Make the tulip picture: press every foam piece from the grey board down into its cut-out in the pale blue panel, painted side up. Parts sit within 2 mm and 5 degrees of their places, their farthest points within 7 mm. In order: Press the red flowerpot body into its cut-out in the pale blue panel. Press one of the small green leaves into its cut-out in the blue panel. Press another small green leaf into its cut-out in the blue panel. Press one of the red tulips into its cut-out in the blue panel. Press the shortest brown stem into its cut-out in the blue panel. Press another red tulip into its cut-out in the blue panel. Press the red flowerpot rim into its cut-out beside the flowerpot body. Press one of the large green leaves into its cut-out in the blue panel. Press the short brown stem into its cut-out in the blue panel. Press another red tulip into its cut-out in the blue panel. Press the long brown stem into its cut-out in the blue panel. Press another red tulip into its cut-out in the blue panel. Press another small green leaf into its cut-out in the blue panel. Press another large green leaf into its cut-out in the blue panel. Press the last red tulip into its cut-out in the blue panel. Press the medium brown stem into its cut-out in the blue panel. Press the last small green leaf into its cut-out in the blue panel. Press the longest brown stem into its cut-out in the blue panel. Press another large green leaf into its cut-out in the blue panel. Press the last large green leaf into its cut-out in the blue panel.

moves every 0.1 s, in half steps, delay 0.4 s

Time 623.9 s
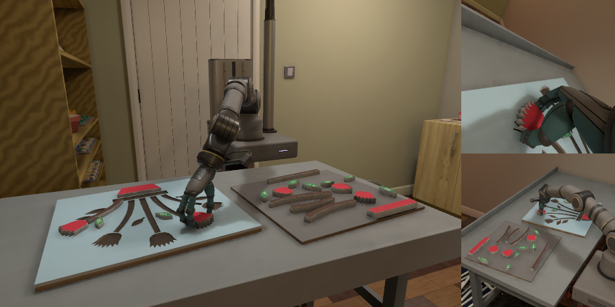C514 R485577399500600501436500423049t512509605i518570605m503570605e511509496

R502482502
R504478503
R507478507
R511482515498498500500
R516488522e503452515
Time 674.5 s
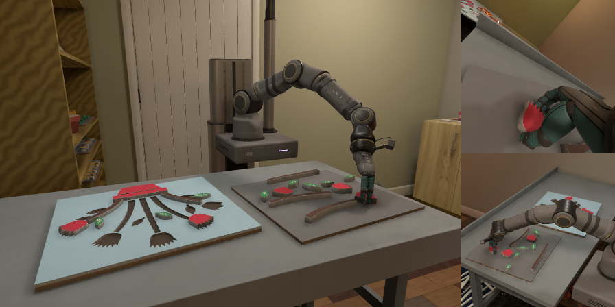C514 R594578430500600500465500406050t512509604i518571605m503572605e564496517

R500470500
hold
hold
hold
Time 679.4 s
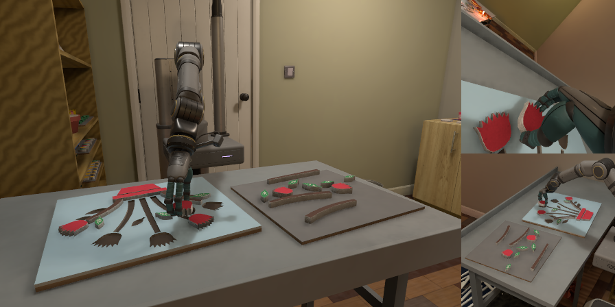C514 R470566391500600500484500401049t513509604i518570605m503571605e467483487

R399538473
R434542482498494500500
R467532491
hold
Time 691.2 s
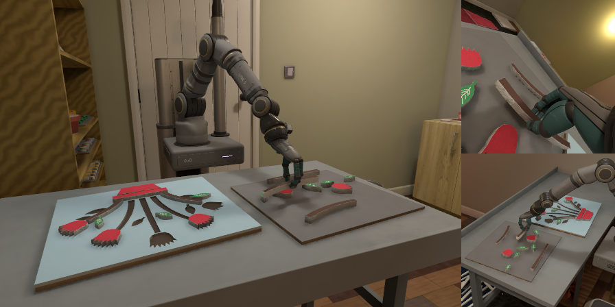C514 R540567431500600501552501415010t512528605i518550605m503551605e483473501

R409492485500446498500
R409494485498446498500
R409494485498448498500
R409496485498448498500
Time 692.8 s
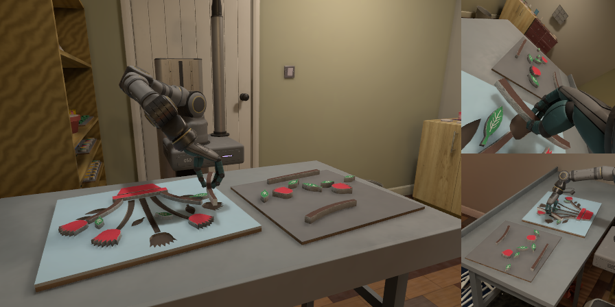C514 R485565424500600500599500511010t512528605i518550605m503551605e428503487

R420522490502450502500
R430530492502454500500
R448534493502466500500
R466536497500478500500
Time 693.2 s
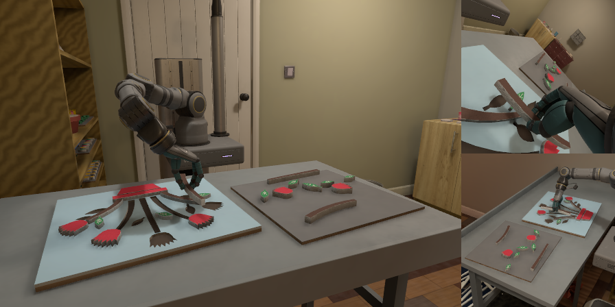C514 R471566422500600500592500539010t512528605i518550605m503551605e430509484

R482526498
hold
R496506499500498502500t501503499
hold
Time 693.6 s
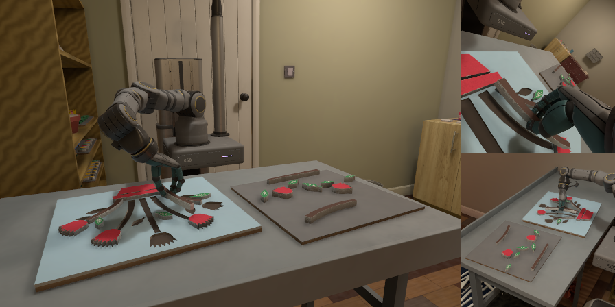C514 R461571421500600500581500559010t512528605i518550605m503551605e436515480

R500500500
hold
hold
hold
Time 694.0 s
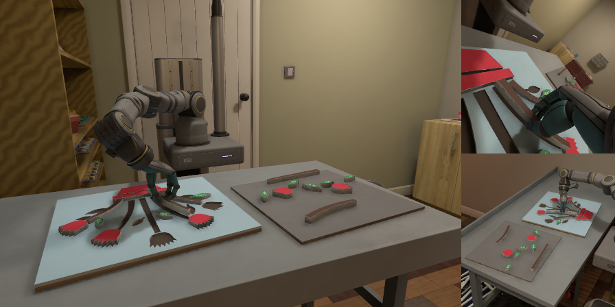C514 R459573421500600500579500562010t513528604i518550605m503551605e436516479

R502502502498500498500
R504506503495502495500
R504512503
R502514502
R500514500
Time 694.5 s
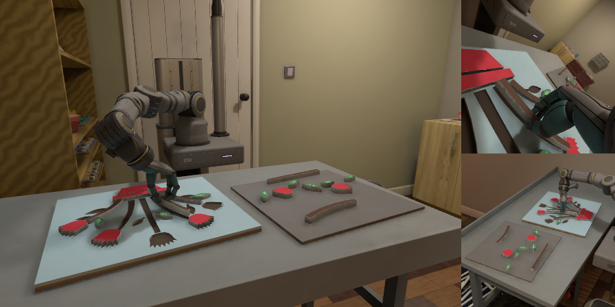C514 R459574421499600500579500562010t513528604i518550605m503551605e436516479

R500514500
hold
hold
hold
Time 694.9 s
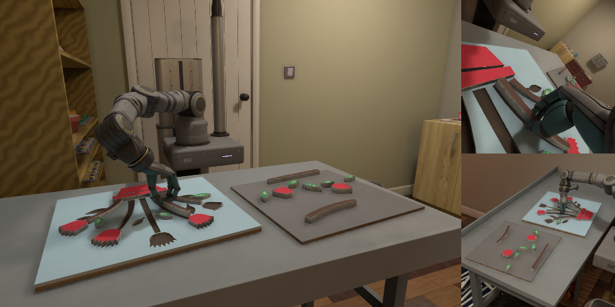C514 R460576421502600498579500561010t513528604i518550605m503551605e434516480

hold
hold
Rt500501500i500499500
R502500502t500501500i500501500m500501500
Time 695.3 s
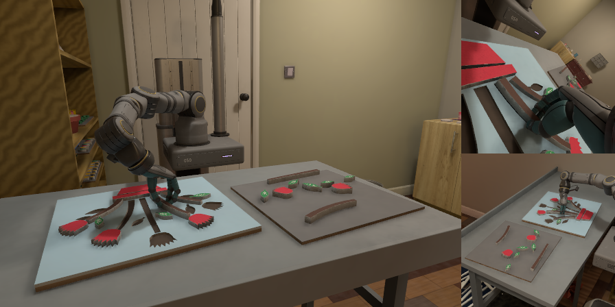C514 R459577421502600498579500561010t513528604i518550605m503551605e434517480

Rt500499500
R502496500t500498500i500502500m500502500
R500490500t500497500i500503500m500503500
R500484500
R500478500
R498476500500500502500i500501500
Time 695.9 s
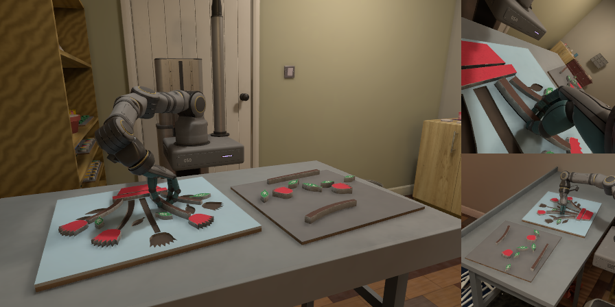C514 R460577421502600498579500561012t513527605i518551605m503552605e434517481

R495478497499500504500
R489486494498500508500
R488494491498500508500
R489500492498500508500
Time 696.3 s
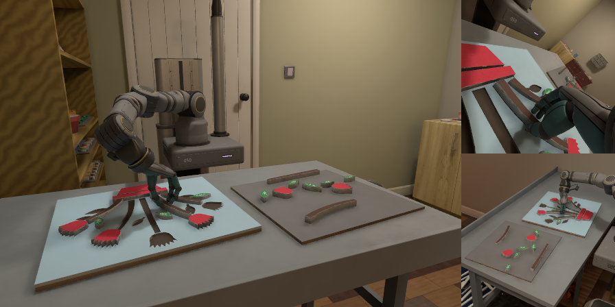C514 R460574421502600498579500561017t513525605i518554605m503554605e434515481

R493506494
R496514497
R496518499
R498520500
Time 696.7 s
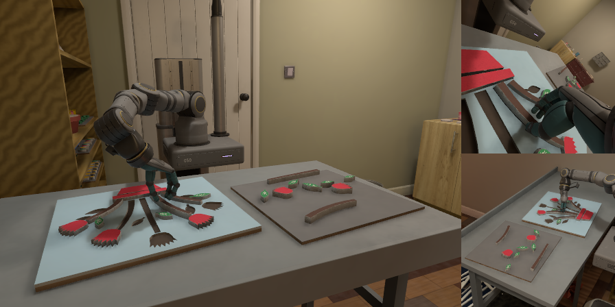C514 R458572420498600497579503561017t513525605i518554605m503554605e435514480

R498522498
R498522498
R498520498
Ri500502501
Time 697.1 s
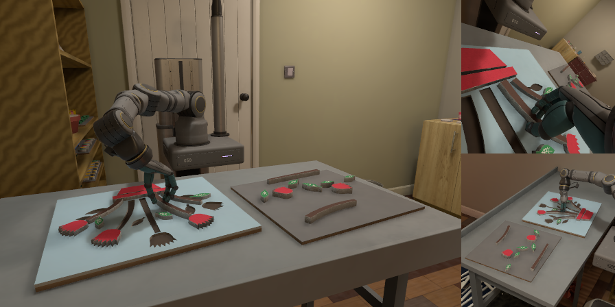C514 R457574420497600497579505561017t513525605i518554605m503554605e435515480

R500504500
R500492500i500503501m500501501
R500480500
R502468500i500504501
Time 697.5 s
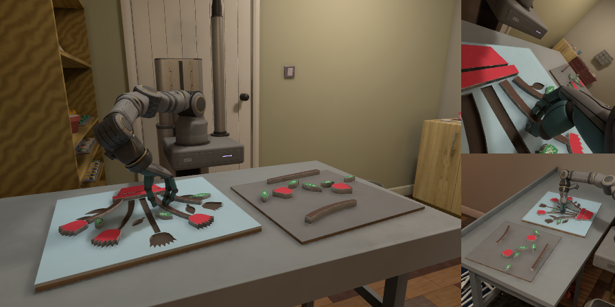C514 R457576420497600497579504561016t513525605i518553605m503554605e436516480

R502460500i500501500
R500464500i500499500e498490502
R500474500
hold
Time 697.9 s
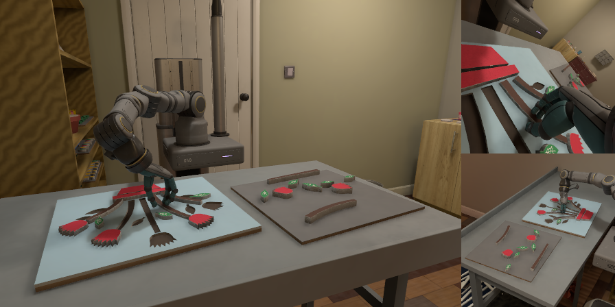C514 R457575420497600497579505561018t513525605i518555605m503555606e435515480

hold
hold
hold
R514498503t500497500i500502500m500502500
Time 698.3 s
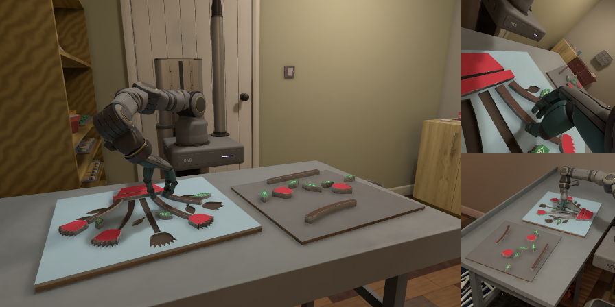C514 R457570420497600497579505561018t513524605i518555606m503555606e435513480

R533498509500498500500t500492500i500508500m500508500
R564496517502496500500t500487500i500513500m500513500
R593496525502496498500t500483500i500516500m500516500
R618494531502494498500t500485500i500514500m500514500
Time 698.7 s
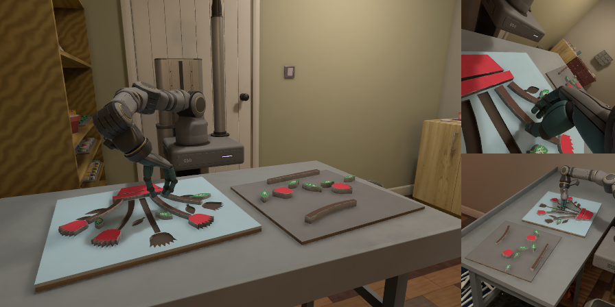C514 R458569420496600497579505561019t513524605i518555606m503555606e435513480

R635494536500494498500
R643494540500494498500e524486491
R645494540502494498500
R647494541503494496500
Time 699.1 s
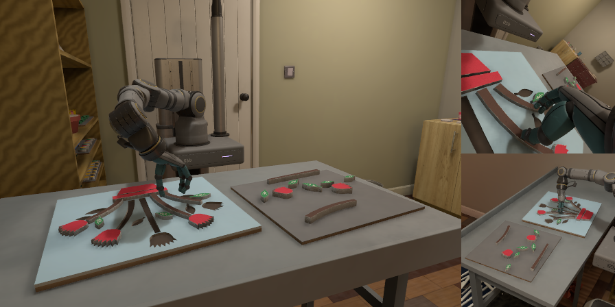C514 R470569423497600497578504563052t512507605i518572606m503572606e435511481

R647494541503494496500
R647494541503494496500
R647494541500494498500
R647498539500494498500
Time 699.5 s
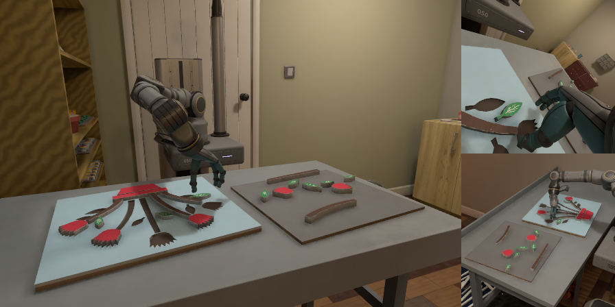C514 R492568429497600498576503565060t512503605i518575606m503576606e440508479

R645502538500494498500e583514483
R637514537503494496500
R626524534503494496500
R596530528
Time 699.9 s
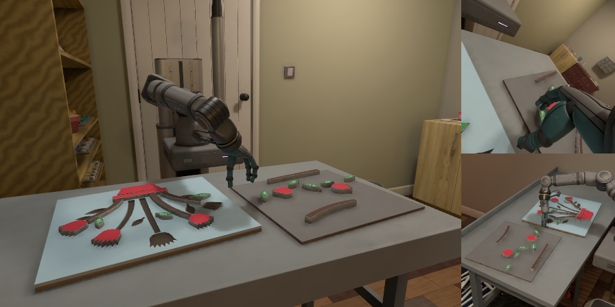C514 R515567435498600499573502568060t512503605i518575606m503576606e451508476

R567530520500496498500
R537522510
hold
R506504501
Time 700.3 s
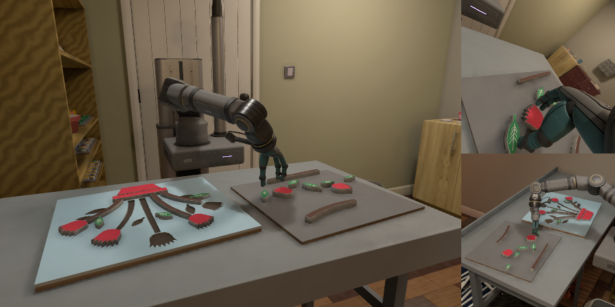C514 R536570441499600500571500570060t512503605i518575606m503576606e464512474

hold
hold
hold
hold
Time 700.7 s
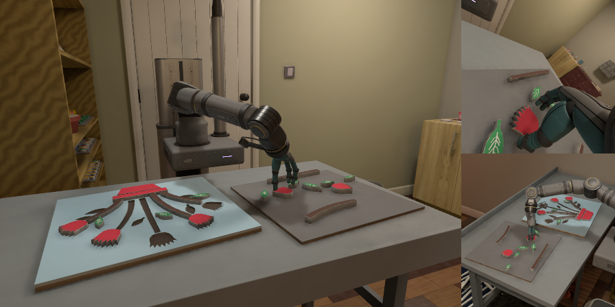C514 R540573442500600500570500571060t512503605i518575606m503576606e468514474

R498508500t500505500i500496500m500495500
R498516502t500510500i500491500m500490500
R500522502t500503500i500499500m500499499
R500524500t500503500i500500499m500500499
R500522500t500502500i500497500m500497500
R498516500t500504500i500496500m500495500
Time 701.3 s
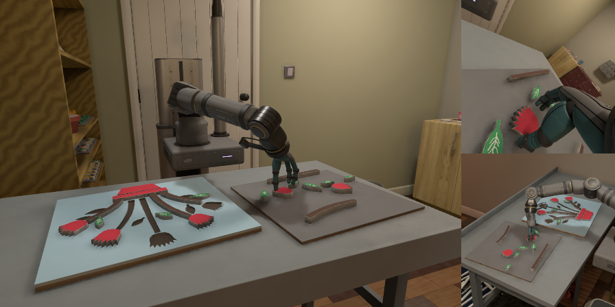C514 R540574442500600500570500571052t513507605i518572606m503571606e468514474

R498510500t500499500i500499500m500498500
Rt500503500i500498500
Rm500501500
hold
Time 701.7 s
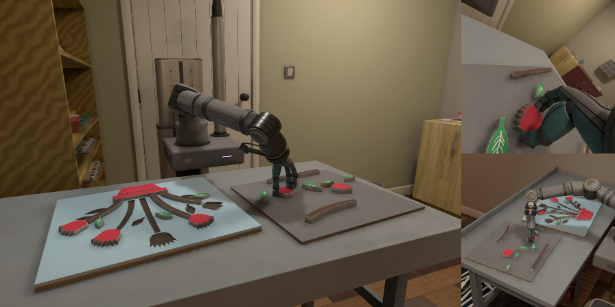C514 R540578442500600500570500571045t513510605i518568606m503568605e468516474

Rm500499500
Ri500498500
hold
Rt500503500m500499500
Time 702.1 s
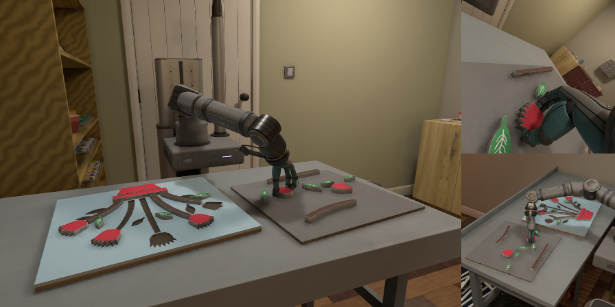C514 R540578442500600500570500571043t512512605i518568606m503567605e468516474

R500496500i500498500
R500484502
R500468500498502500500i500497500m500499500
R494456499500512500500
R490452498500522500500
R483456494500536500500
R477464491500544500500
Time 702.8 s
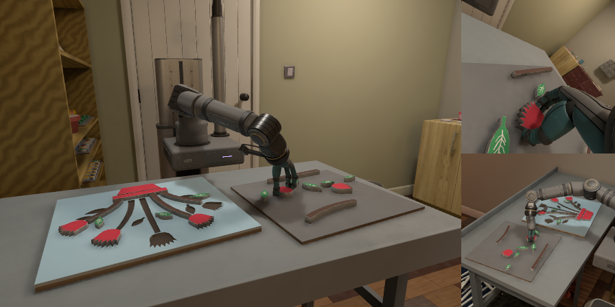C514 R540576442500600500570500571042t512512605i518567606m503567605e468515474

R471472490500550500500e432464512
R470478488500552500500
R468482487500552498500
R466486487500552498500t501503500m500499500
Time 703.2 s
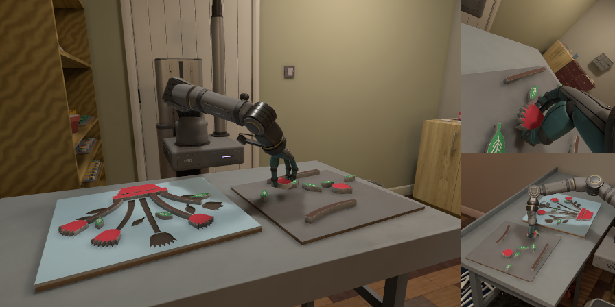C514 R539570442500600500581500559042t512512605i518567606m503566605e462509475

R464490486500552498500
R464492486500554500500
R464494486500554500500
R464496486500554500500
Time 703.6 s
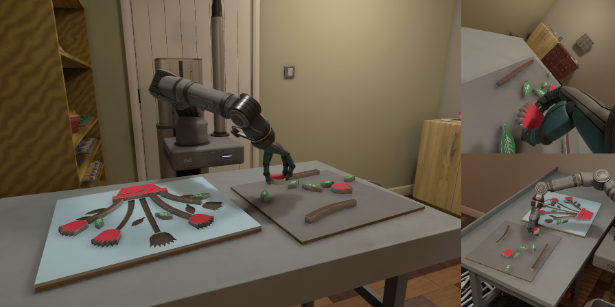C514 R534567440500600500594500534041t512512605i518567606m503566605e452503477

R462496486500552500500
R462498486500552500500t500502500
R464498486500552500500
R464500486500554500500t500501500
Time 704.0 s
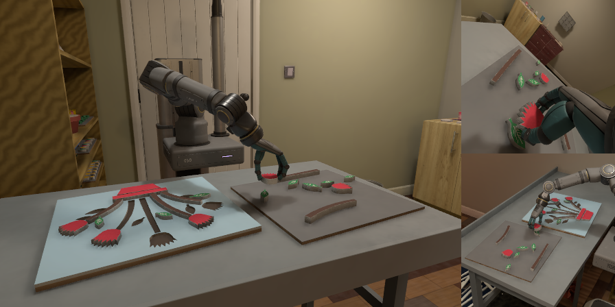C514 R528566438500600500600500506041t513513605i518567606m503566605e445496482

R462500486500554500500i500499500
R462500486500554500500
R462498486500552500500
R464498486500552500500
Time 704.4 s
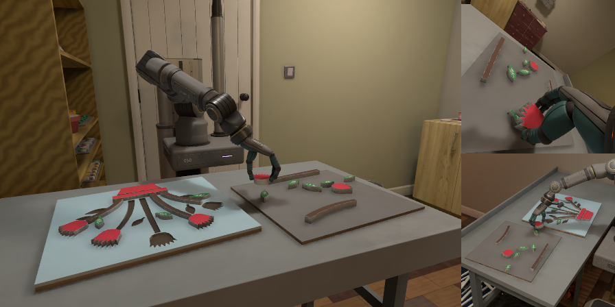C514 R523565435500600500597500478041t513513605i518566606m503566605e443488487

R464498486500552500500
R464500486500554500500
R464500484500554500500
R464498486500552500500
